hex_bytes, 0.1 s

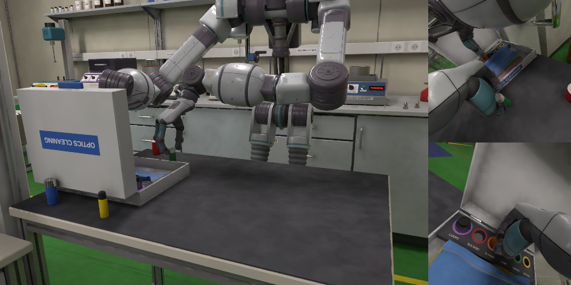R -322 301 917, -1 100 0, -42 0 -91, 22, tips 21 35 153, 30 79 154, 6 77 154. L -158 307 1158, -1 100 0, 65 0 76, 41, tips 22 -28 153, 30 -90 154, 6 -90 154. Base. Camera 377, -1 25 97, 100 3 0

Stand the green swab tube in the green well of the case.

8017FB82C800800800EF98008008008008008008008008008007FE825800800800A8A8008008007FF80E800800800800800800800
